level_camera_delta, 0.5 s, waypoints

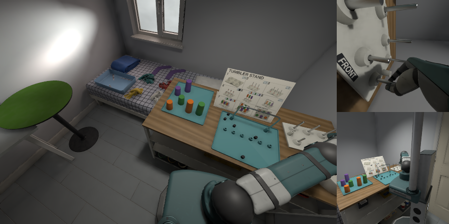R 997 697 275, 68 66 -32, 43 -1 90, 0, tips 15 37 124, 17 55 126, 6 45 63. Base. Camera 770, 0 79 61, 100 0 0

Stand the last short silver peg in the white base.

R500513498t499504500i500495500m500499511
